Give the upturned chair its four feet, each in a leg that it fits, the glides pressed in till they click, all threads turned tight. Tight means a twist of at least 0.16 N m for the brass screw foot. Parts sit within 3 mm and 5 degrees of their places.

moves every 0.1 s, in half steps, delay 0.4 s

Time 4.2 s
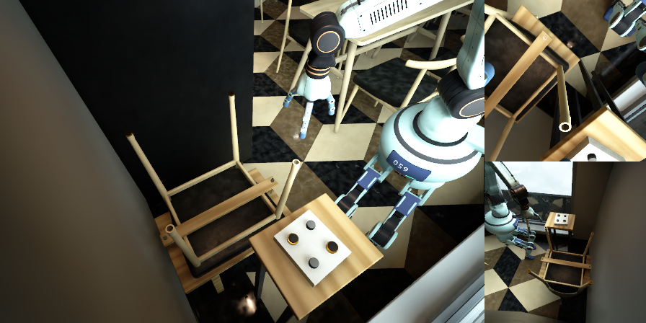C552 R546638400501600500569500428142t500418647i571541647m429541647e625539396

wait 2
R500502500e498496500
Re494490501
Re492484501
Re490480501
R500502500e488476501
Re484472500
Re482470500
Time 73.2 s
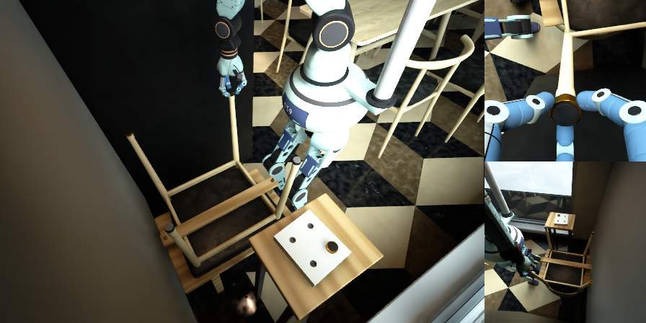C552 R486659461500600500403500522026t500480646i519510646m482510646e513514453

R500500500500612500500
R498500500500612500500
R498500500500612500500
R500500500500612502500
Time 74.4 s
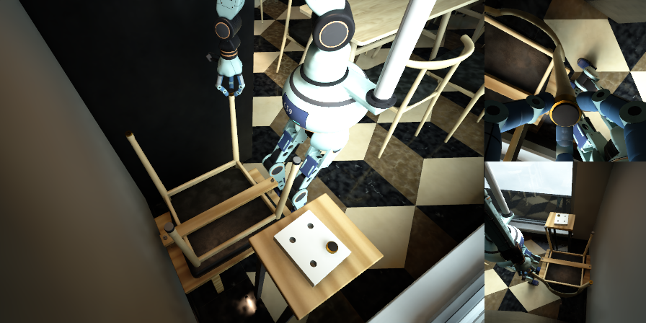C552 R485659461500600500591500541026t500479646i518510646m482510646e513515453

hold
R500500500500500500500
hold
Rt500511495i486493493m514492493
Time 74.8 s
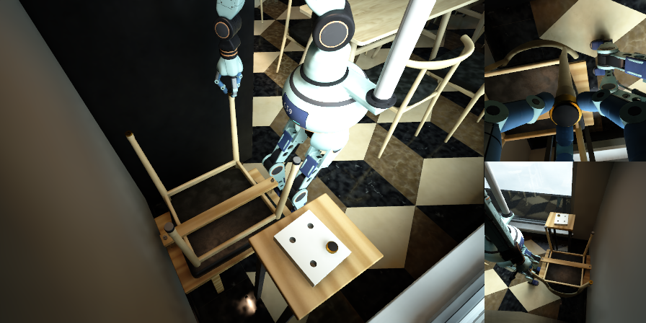C552 R485659461500600500598500481026t500479646i518510646m482510646e513515453

R500500502500494500500t500504499i495498498m505497498
R500500502500484500500t500499500i501501500m499500500
R500500500502448500500t500497500i503501500m498501500
R500500500502412500500t500496500i503501500m498502500
R500500500500392500500
R500500500500390500500t500499500
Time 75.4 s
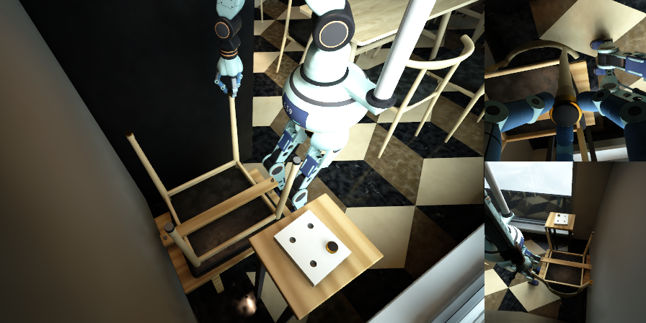C552 R485659461500600500598500482026t500479646i519511646m481510647e513515453

R500500500500390500500m499501500
R500500500500390500500t500499500i501500500
R500500500500388500500m499501500
R500500500500388500500
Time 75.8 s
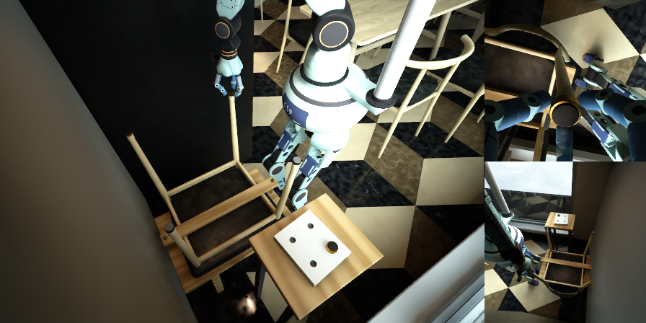C552 R485659461500600500593500537033t500475646i521512646m479512647e513515453

R500500500500392500500i501501500
R500500500500390500500
R500500500500388500500
R500500500500388500500
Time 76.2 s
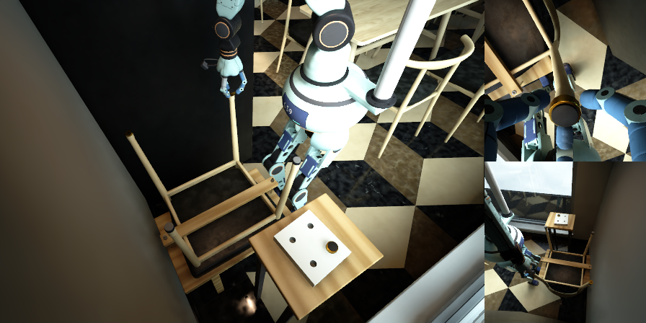C552 R485659461500600500535500594035t500474646i522513646m478512647e513515453

R500500500500390500500
R500500500500390500500
R500500500500392500500
R500500500500392500500
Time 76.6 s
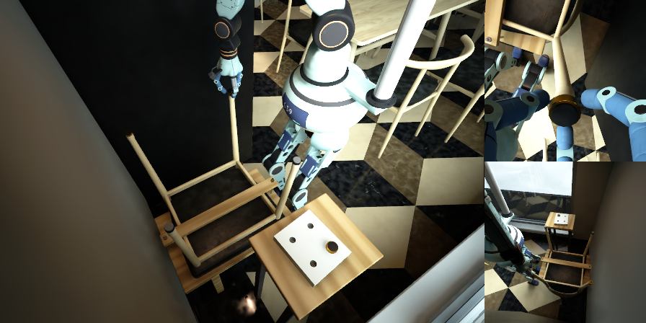C552 R485659461500600500455500589037t500474646i523513646m477513647e513515453

R500500500500390500500
R500500500500388500500
R500500500502390500500
R500500500502396502500
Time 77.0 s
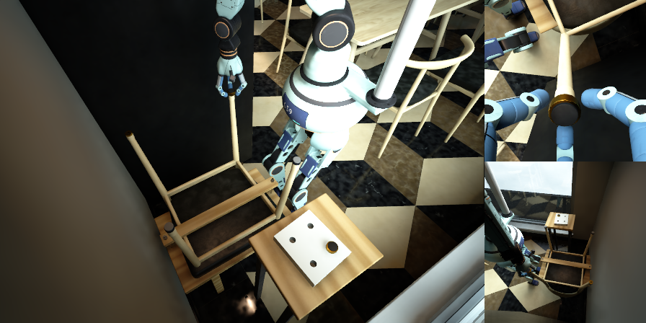C552 R485659461500600500404500528037t500474646i523513646m477513647e513515453

R500500500500434500500
hold
hold
R502500500500500500500
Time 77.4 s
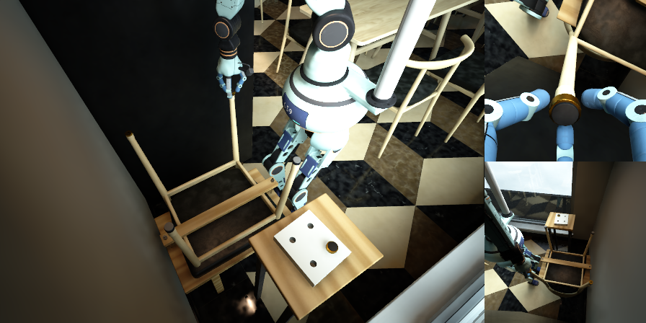C552 R485659461500600500414500449037t500474646i523513646m477513647e513515453

hold
R500500500
Rt500505500i496498500m505497500
R500500500500504500500
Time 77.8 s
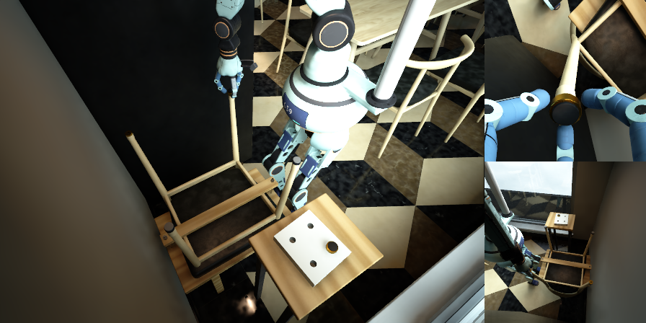C552 R485659461500600500433500426037t500474646i523513646m477513647e513515453

R500500500500508500500t500505500i496498500m505497500
R500500500500510500500t500500501i496498500m501500499
R500500500500516500500t500502499i497498499m504498498
R500500500500550500500t500509496i490494495m511493494
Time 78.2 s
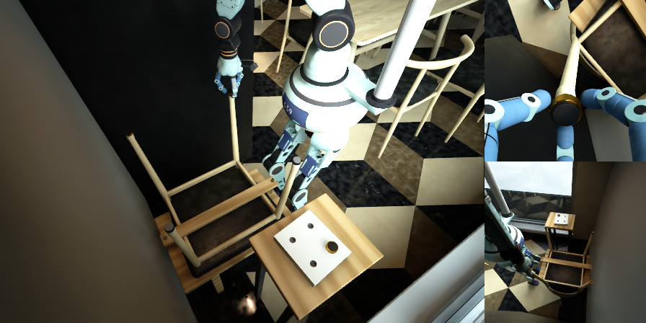C552 R485659461500600500433500426032t500477646i522513646m479512647e513515453

R500502500500588500500t500512495i487493493m515490493
R500500500500606500500
R500500500500610500500t500512495i485493493m515490493
R500500500500610500500t500513494i483492492m516489491
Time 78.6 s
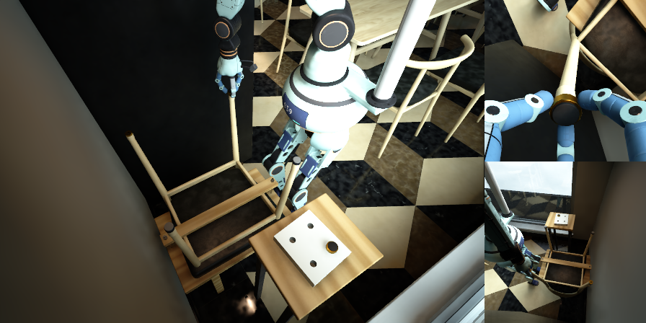C552 R485659461500600500424500435028t500478647i520511647m481511647e513515453

R500500500498608500500t500515493i481491491m518488490
R500500500498610502500
R500500500500610500500
R498500500500610500500
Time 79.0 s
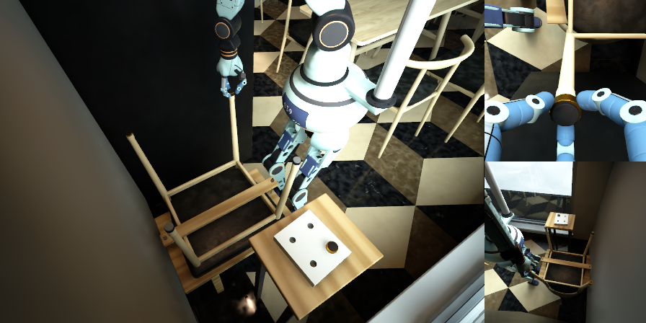C552 R486660461501600500400501508026t500479646i519510646m483511646e513515453

R498500500500610500500
R498500500500612500500
R498500500500612500500i480494490m515485490
R498500500500612500500i478497490m513483490
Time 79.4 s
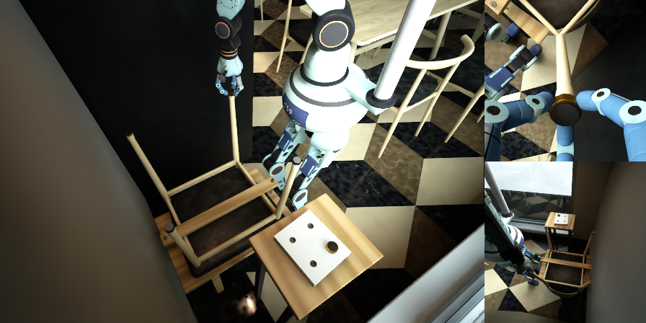C552 R486660461500600500437500577026t500479646i519510646m483510646e513515453

R498500500500606502500i477500490m511481490
R500500500500486500500i477502491m510478490
Ri478505492m508473490
hold
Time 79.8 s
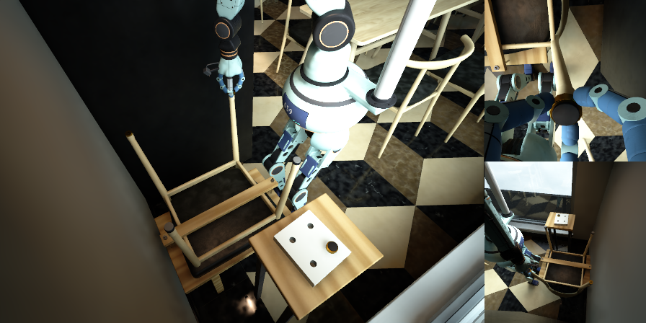C552 R486660461501600500514500599026t500479646i522505646m486514646e513515453

hold
Ri483501492
Rt500512495i487498495m512481491
R506500499500496500500t500505498i495500498m505493497
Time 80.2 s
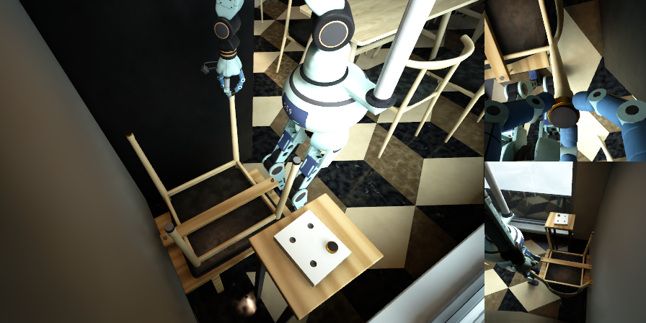C552 R485660461500600500518500598025t500479646i517507645m483515647e513515453

R506498499500492500500t500499500i501500500m499500500
R506494499t500497500i502502500m497501500
R506490499t500496500i503503500m496502500
R504480500t500486500i511508500m488505500
R500472500t500489500i513509500m489503500
R500466500i510507501
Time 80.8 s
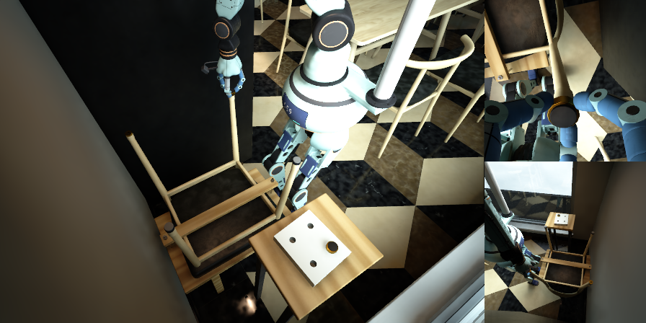C552 R485659461500600500516500599027t500478647i518508645m482515647e513515453

R500460496500496498500i503503501
R501464472500486498500m499499500
R500476442500472500500
R503486414500460500500
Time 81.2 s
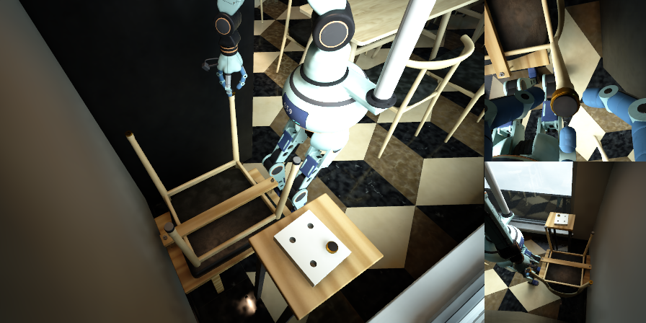C552 R486655461500600500515500599049t500466647i528515646m473518647e517512452

R505490392498454500500
R508496380498450500500
R509500374498444500500
R511502368498438500500
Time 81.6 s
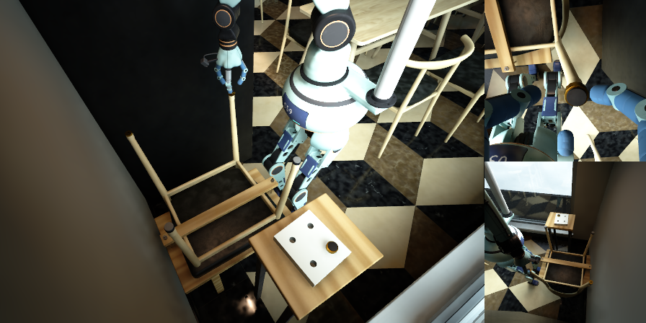C552 R486648455501600500504499600055t500465647i531518647m470518647e525508449

R515502369498436500500
R521504371498434500500
R523506372496432500500
R527508370496428498500
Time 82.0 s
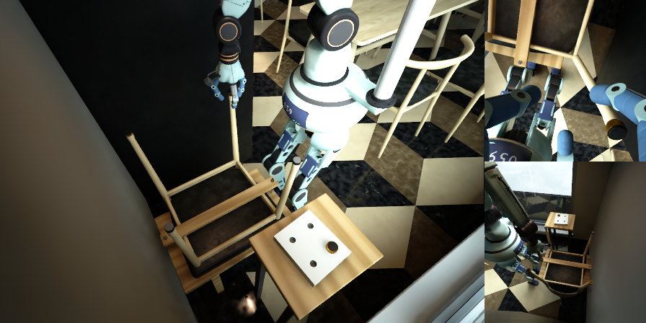C552 R487647431500600501467499595055t500465647i531518647m470518647e527508439

R531508372498426498500
R535510373498424500500
R539510373498424500500
R545512376498424500500
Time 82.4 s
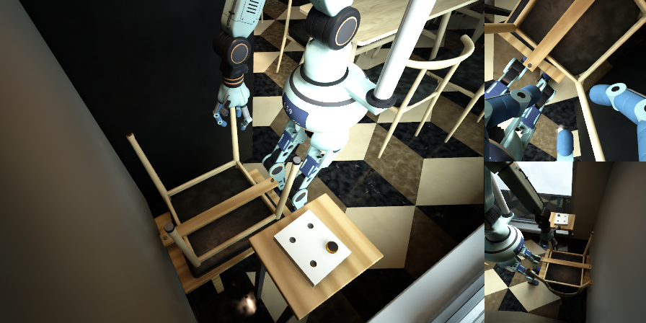C552 R491648403500600501426499568055t500465647i531518647m470518647e528510428

R550512380498424498500
R556514381496426498500
R562516384496426500500
R569516392498430500500
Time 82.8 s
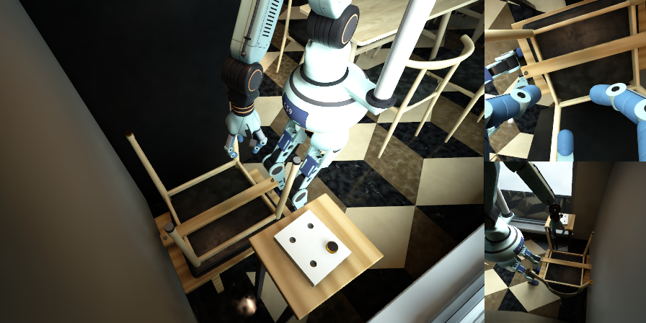C552 R498649376500600501402500519055t500465647i531518647m470518647e529515414

R575518397498432500500
R582520402498434500500
R588520408498438500500
R595522417498442500500
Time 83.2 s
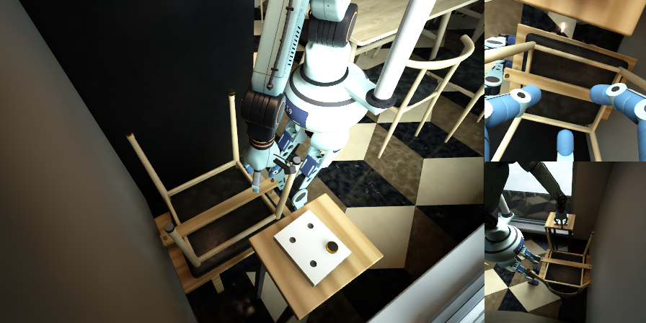C552 R509652351500600500407500464055t500465647i531518647m470518647e532522400

R598524427498446500500
R596526441500452498500
R587526453500458498500
R574524463498468500500
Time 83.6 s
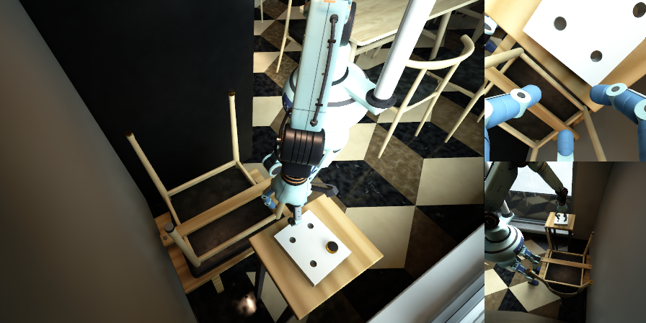C552 R527656329500600500435500424055t500465647i531518647m470518647e540530387

R561524474498478500500
R544522484
R525520492
R510512497
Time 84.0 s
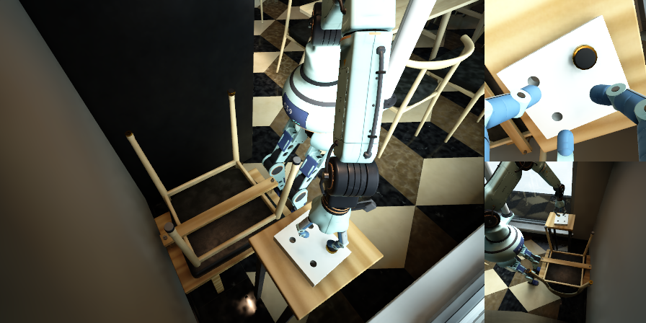C552 R547662316500600501467501406055t500465647i531518647m470518647e550538377

R504506498
hold
hold
R494506501t500505500i496497500m504497500
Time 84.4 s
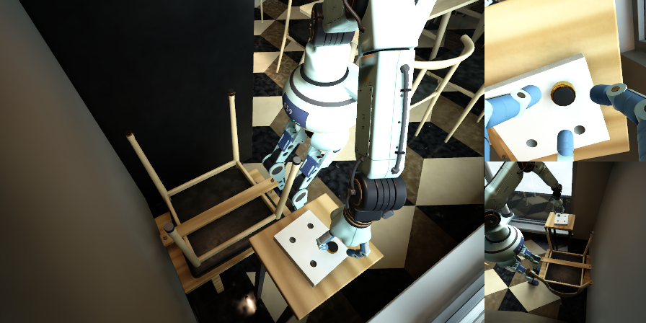C552 R557667312500600500476500403055t500465647i531518647m470518647e556542373

R489516505500498500500
R489526505t500505500i495497500m505497500
R492530501t500505500i495498500m505498500
R496526502t500505500i495498500m505498500
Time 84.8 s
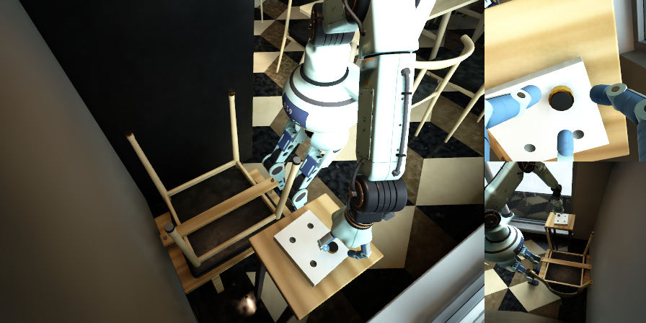C552 R557667312500600500476500403054t500465647i531518647m470518647e556543373

R500518500t500505500i495497500m505497500
R500510500t500505500i496497500m505497500
Rt500505500i495497500m505497500
Rt500505500i495497500m505497500
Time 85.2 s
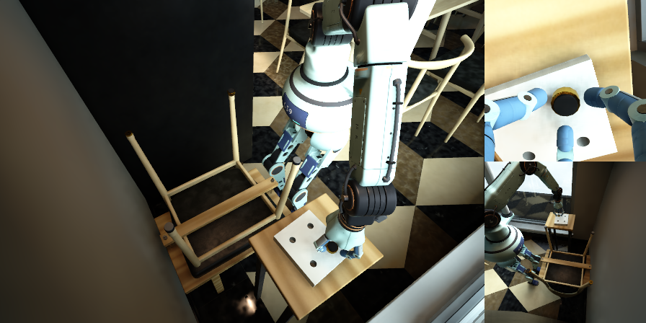C552 R555673312500600500477500403041t500472647i525514647m476514647e555546372

Rt500499500i499500500m505497500
Rt500503499i495497498m504497498
Rt500508496i489493494m510494494
Rt500511496i487493494m511494494
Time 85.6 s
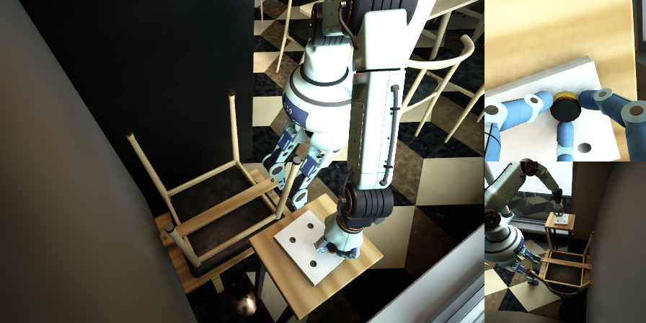C552 R555675312500600500477500403029t500478647i520512647m481511647e555547371

hold
hold
Ri488493494
Rt500509496
hold
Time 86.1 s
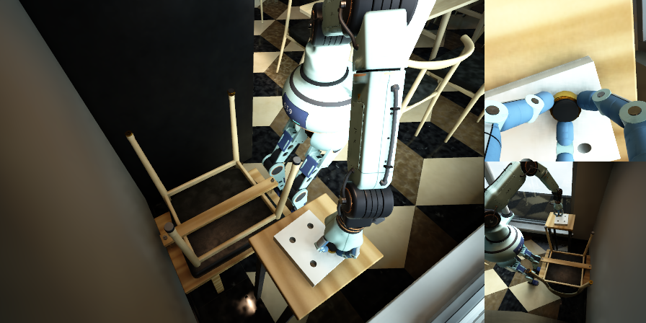C552 R555675312500600500477500403026t500479646i519511647m483510646e555547371

hold
R500494500i488492494m512494494
R500488500
R500480500
R500472500
R500464500
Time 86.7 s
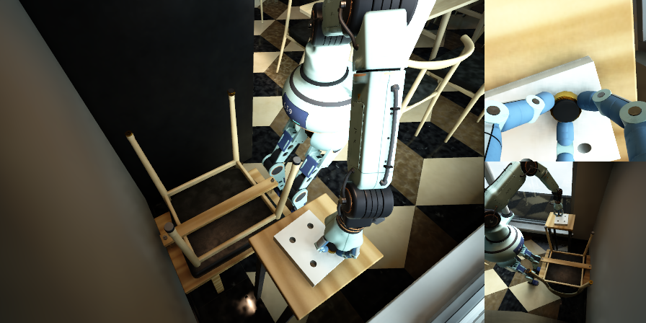C552 R555675312500600500477500403026t500479646i519511646m483510646e555547371

R498460504
R476460516500492500500
R449462529500482500500
R421466544500476500500
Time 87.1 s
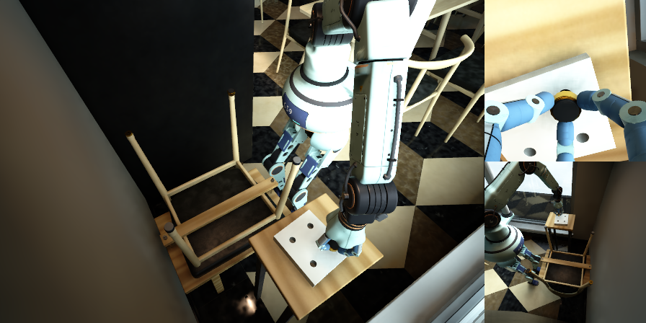C552 R555670312500600500477500403026t500479646i519511646m483510646e555545372

R406472555500474500500
R393474562500470500500t500511495i486492493m512493494
R389476565502468500500t500512495i485491492m514492493
R387478567502466502500t500513494i483490491m515491492
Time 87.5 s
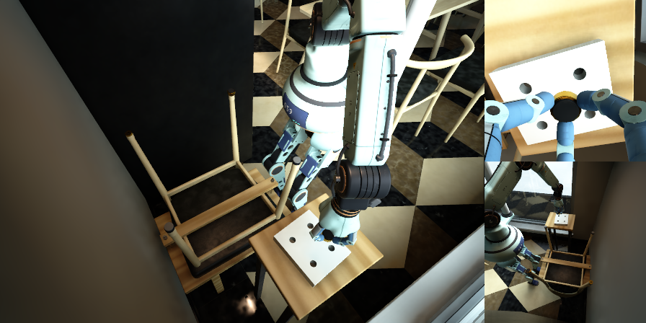C552 R548661317500600500485500401026t500479646i519511646m483510646e552538377

R385480567500464502500t500514494i482489490m516491491
R387482567500462502500
R385482569502460502500
R385484569502458502500
